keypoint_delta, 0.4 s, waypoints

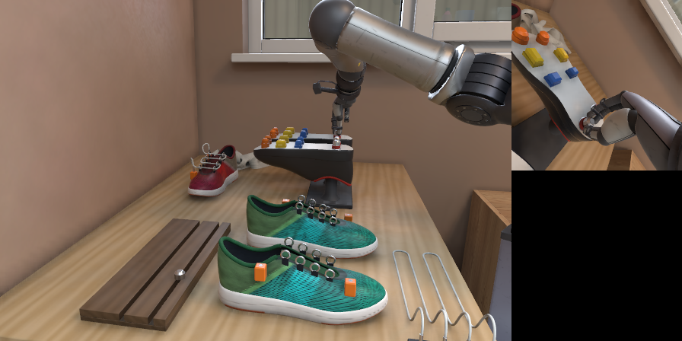R 229 210 1171, -1 100 -1, 7 1 100, 11, tips 12 27 104, 20 50 106, 6 50 105, -8 34 51. Base. Camera 382, 0 27 96, 100 0 0

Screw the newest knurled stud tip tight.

R500500500485500520513500482t504510497i499493498m500494498r500501497 B500500500
